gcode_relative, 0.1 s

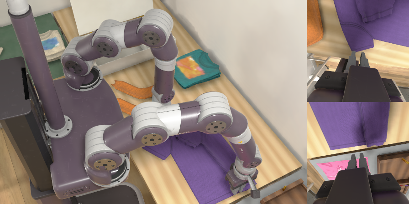R 482 -277 86, -1 0 -100, 99 16 -1, 13. L 287 27 107, -9 -1 -100, 17 -99 -1, 16. Base. Camera 27 -765 1313, 18 60 -78, 96 -30 0

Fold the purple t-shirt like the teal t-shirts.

T1 G91 G1 X-0.3 Y-0.7 Z-0.1 A0.1 B-0.1 C0.0 S12.7
T2 G91 G1 X-0.8 Y-0.4 Z-0.3
M100 (base) -17.7 -7.8 0.5
